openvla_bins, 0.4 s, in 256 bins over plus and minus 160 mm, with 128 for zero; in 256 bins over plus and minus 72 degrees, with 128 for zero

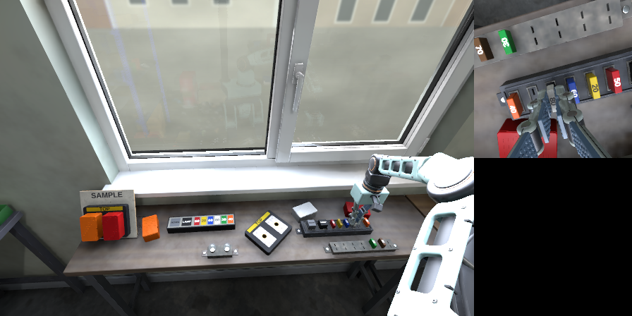R 476 249 848, 0 81 59, -100 3 -4, 8. Base. Camera 777, 0 -80 -60

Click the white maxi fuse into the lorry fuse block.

127 143 137 128 128 128 1 128 128 128
